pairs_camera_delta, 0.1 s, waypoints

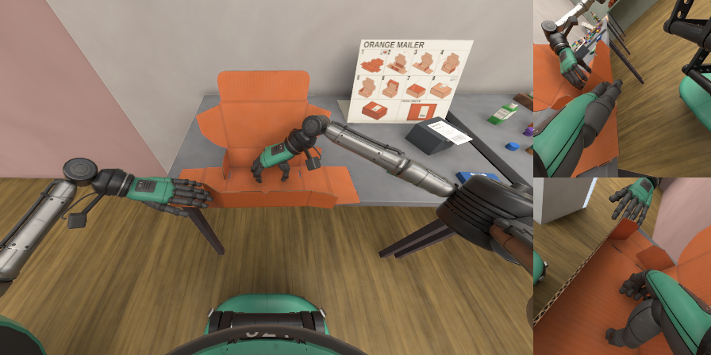R 17 3 577, 0 60 80, -100 0 0, 62, tips 15 9 124, 21 85 125, 4 88 125, -12 89 121, -27 89 109. L -259 98 518, 15 58 80, -98 17 6, 29, tips 55 -104 74, 27 -143 96, 5 -153 102, -13 -145 98, -40 -123 85. Base. Head 0 43. Camera 1255, 0 -61 -79

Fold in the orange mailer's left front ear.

R: position x=+3 y=+9 z=+10 rotation rx=-1.0 ry=+0.1 rz=-0.3 grip=+3 thumb thumb_x=+0 thumb_y=-2 thumb_z=+0 index index_x=+0 index_y=+1 index_z=+0 middle middle_x=+0 middle_y=-2 middle_z=+1 ring ring_x=+0 ring_y=+0 ring_z=+0 little little_x=+0 little_y=+2 little_z=-1 | L: position x=+13 y=-54 z=+21 rotation rx=+5.7 ry=-1.9 rz=+12.2 grip=-1 thumb thumb_x=+0 thumb_y=+0 thumb_z=+0 index index_x=-1 index_y=+0 index_z=+1 middle middle_x=+0 middle_y=+1 middle_z=+1 ring ring_x=-5 ring_y=-2 ring_z=-2 little little_x=+0 little_y=+0 little_z=+0 | base forward=+0 left=+0 turn_left=+0.0 | head pan=+0.2 tilt=-0.2
